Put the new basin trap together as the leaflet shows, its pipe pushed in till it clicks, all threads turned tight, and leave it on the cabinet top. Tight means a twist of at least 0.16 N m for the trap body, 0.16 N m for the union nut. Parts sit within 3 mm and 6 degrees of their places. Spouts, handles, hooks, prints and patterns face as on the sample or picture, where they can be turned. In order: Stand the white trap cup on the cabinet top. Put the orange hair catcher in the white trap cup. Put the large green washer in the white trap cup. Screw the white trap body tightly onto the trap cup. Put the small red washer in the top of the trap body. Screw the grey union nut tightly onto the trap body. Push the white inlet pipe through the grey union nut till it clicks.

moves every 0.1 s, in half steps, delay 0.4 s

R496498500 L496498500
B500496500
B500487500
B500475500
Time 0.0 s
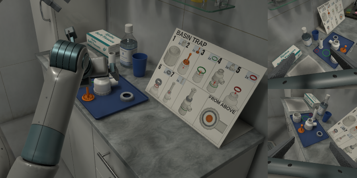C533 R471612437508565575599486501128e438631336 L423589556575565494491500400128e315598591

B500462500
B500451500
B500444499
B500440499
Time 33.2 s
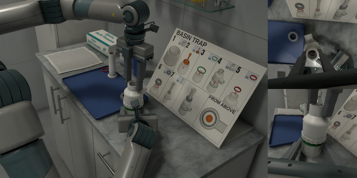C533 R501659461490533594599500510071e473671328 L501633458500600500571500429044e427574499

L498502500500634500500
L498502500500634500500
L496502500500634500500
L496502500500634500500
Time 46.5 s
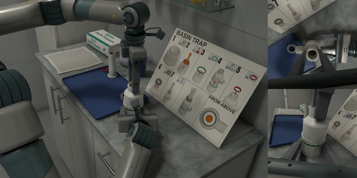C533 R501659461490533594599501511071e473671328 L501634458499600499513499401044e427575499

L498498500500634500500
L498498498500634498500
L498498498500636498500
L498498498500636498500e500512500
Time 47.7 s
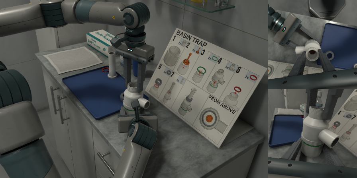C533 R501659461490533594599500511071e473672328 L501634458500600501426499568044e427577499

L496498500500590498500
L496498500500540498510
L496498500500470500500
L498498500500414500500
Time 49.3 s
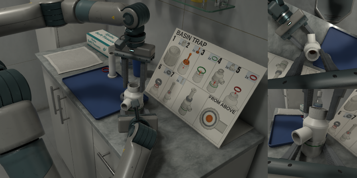C533 R501659461490533594599500511071e473671328 L501634458500600501405500531054e427577499

L498498498500364500500
L498498500500364500500e502504496
L496498500500364500500
L496498500500364498500
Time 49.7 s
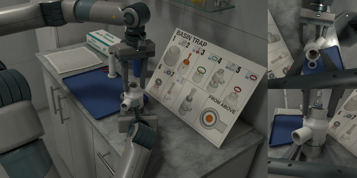C533 R501659461490533594599500511071e473671328 L501635458499600500412499453054e427576499

L496498500500364498500
L496498498500366500500
L496498498500366500500
L498496500500364500500
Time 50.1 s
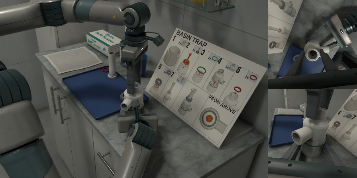C533 R501659461490533594599500511071e473671328 L501635458499600500474500404054e427576499

L498496500500364500500
L496498500500364500500
L496498500500364500500e500500498
L496498500500364500500
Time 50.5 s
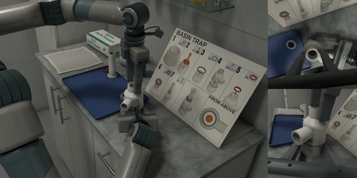C533 R501659461490533594599500511071e473671328 L501635458500600499552500414054e427576499

L496498500500366500500
L496498498500372500500
L496498498500410500500
hold
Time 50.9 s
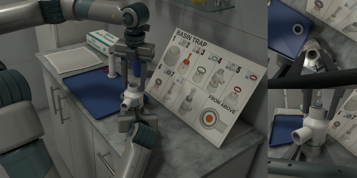C533 R501659461490533594599500511071e473671328 L501635458500600500598500479054e427574500

L498498500500486500500
hold
hold
L496498500500500500496
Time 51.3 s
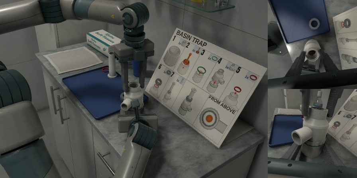C533 R501659461490533594599500511071e473671328 L501635458500600500586500551054e426573500

hold
L496498500500500498496
hold
L498498500500500500496
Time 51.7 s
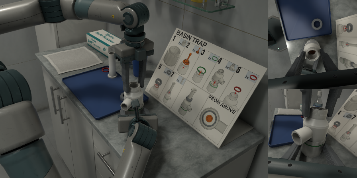C533 R501659461490533594599500511071e473671328 L501635458500600500583500556054e427573499

L498498498500500500500
L498498498500500500496
hold
L496498500500506500496
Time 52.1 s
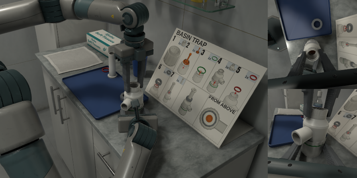C533 R501659461490533594599500511071e473671328 L501635458501600500583499556046e426573500

L496498500500542500500
L496498500500584500505
L496498500500614500500
L498498500500624500500
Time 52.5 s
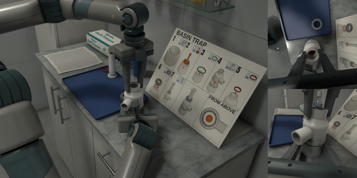C533 R501659461490533594599500511071e473672328 L501635458501600500583499556044e426573500

L498498500500626500500
L498498500500626500500
L496498498502626500500
L496498498502628500500
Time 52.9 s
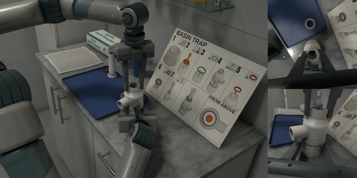C533 R501659461490533594599500511071e473671328 L501635458501600500598499520044e426574500

L496498500502628500500
L498498500500628500500e507514491
L498498500500626500500
L498498500500626500500
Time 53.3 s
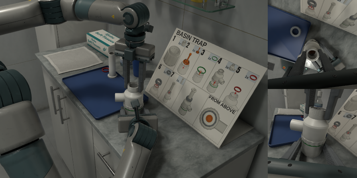C533 R501659461490533594599500511071e473671328 L501635458500600499585499447044e427575500

L496498500502626500500
L496496500502628500500
L496496500500628500500
L496498500500628500500
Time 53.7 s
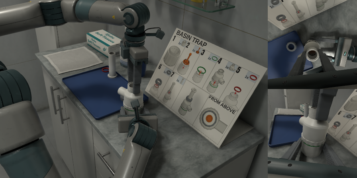C533 R501659461490533594599500511071e473671328 L501635458500600499525499403044e427576499

L496496500500628500500
L496496500502626498500
L496496500500622498500
L498496500500616500500
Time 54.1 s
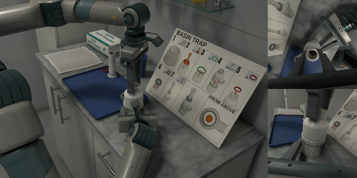C533 R501659461490533594599500511071e473672328 L501635458499600500451499413044e427577499

L498498498500606500500
L496498496500594500500
L496498498500580500500
L496498498500568500500
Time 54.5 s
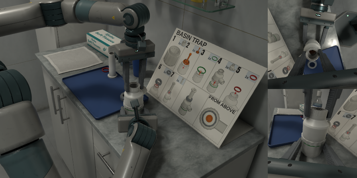C533 R501659461491533594600500509071e472672328 L501635458500600500405500469045e427577499

L496498498500546500500
hold
hold
hold
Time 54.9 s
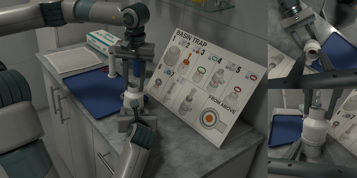C533 R501659461492532594600500509071e472672328 L501635458500600500403500525045e427577499

L496498500
L496498500500504500510
hold
hold
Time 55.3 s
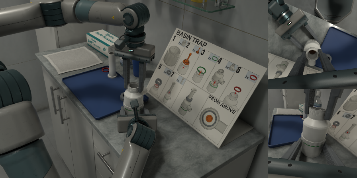C533 R501659461492533594600500509071e472672328 L501635458500600500409500542044e427577499

hold
L498498500500496500500
L498498500500466500500
L498498500500432500500
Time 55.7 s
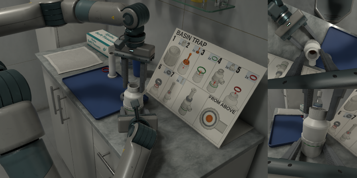C533 R501659461490533594599500511071e473671328 L501635458500600500410500543054e427577499

L496498500500408500500
L496496500500404500500e500504498
L496478500500430500500
L494462506500462498500
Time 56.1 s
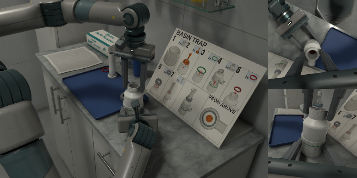C533 R501659461490533594599500511071e473671328 L501635458500600500406500534054e427577499

L486454527496482496500
L473458552491486493500
L461464581485482489500
L453468599481476485490
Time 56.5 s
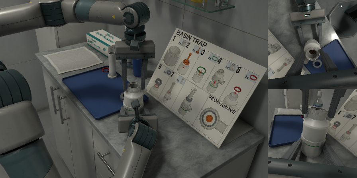C533 R501659461490533594599500511071e473671328 L501633458499600500401499485054e427577499

L449470610479474485500
L450470612479472485500
L450470612479472485500
L450470612481472485500
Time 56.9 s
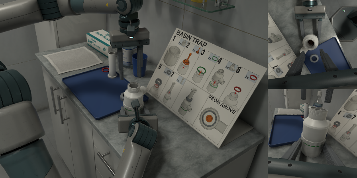C533 R501659461490533594599500511071e473671328 L497626468505600495403503475054e422574508

L448470614481474485500
L450472614479474485500
L450474614479472485500
L450478616479472485500
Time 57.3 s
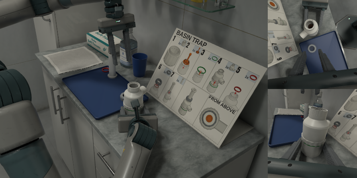C533 R501659461490533594599500511071e473671328 L489621487516597484410508458044e405577529

L450486616479470483500
L450494616479470483500
L450508614477468484500
L454524611477468484500
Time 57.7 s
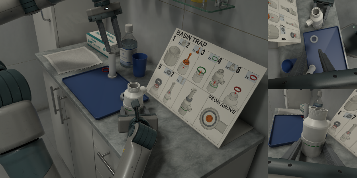C533 R501659461490533594599500511071e473671328 L480617507528593476419510443044e386581543

L457548603477468482500
L462568591479470481500
L469590572481472483500
L478604556483476487500
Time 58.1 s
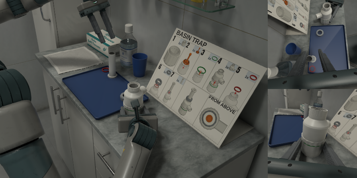C533 R501659461490533594599500511071e473671328 L472617527542586470432508428044e367588552

L488616535485480489500
L493618521487482491500
L497604508491486493500
L498580504494490494500
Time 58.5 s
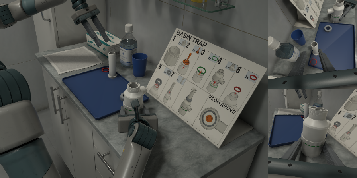C533 R501659461490533594599500511071e473671328 L466629543556577469446504416044e350602556

L498546498
L498520498
hold
hold
